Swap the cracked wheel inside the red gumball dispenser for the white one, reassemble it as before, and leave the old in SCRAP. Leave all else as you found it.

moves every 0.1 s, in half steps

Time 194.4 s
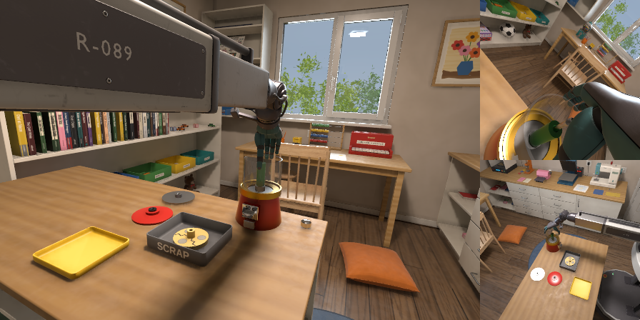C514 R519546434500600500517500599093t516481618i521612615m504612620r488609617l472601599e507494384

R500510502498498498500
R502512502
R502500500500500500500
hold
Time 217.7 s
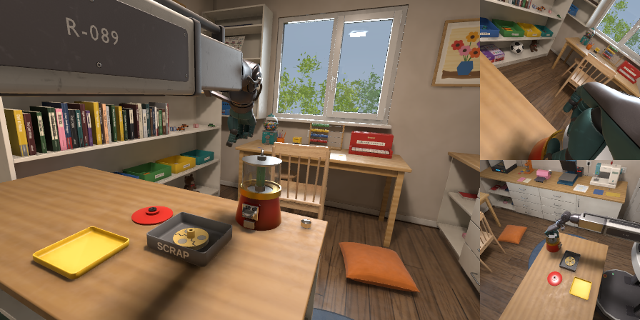C514 R493536433486599502516500599025t517517606i516579605m506536587r491531578l482532570e493486380

R403544499499500494500
R402544500499498494500
R403544497499498494500
R405542497499500494500
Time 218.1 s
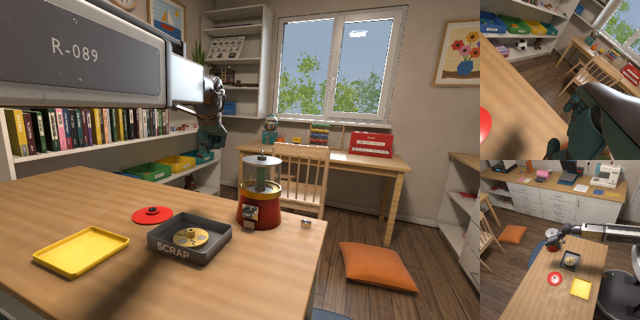C514 R472545432491600501516500599025t517517606i516579605m506536587r491531578l482532570e473493379

R403542497499500494500
R403542499499500494500
R403544499499500494500
R405546499501500494500
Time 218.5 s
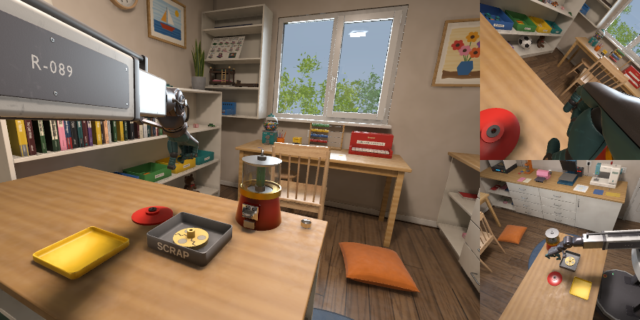C514 R452555432496600500516500599025t517517606i516579605m506536587r491531578l482532570e454500379

R411554498501500494500
R418566498499500496500
R433578501500498498500
R449588501500498498500
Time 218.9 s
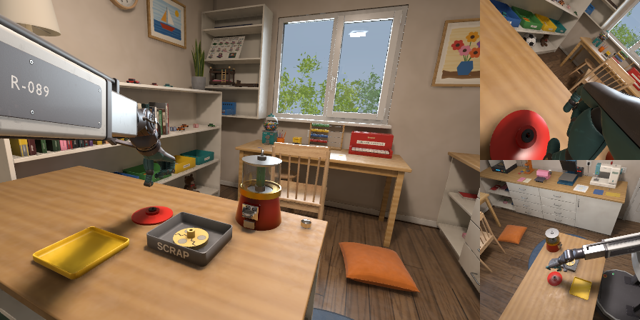C514 R437567432499600500516500599025t517517606i516579605m506536587r491531578l482532570e438512379

R467592501500500498500
R482586500
R494566499
R500546500
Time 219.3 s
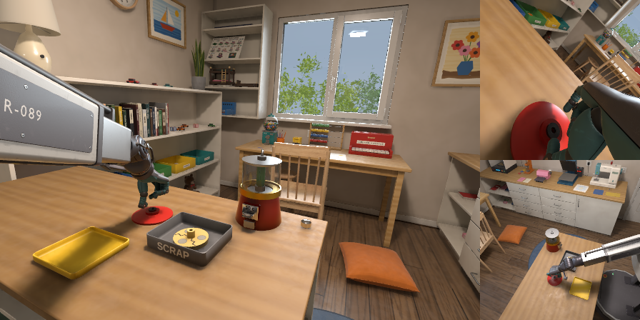C514 R432585431500600500516500599025t517517606i516579605m506536587r491531578l482532570e433526380

R502524500
hold
hold
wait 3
R504498501
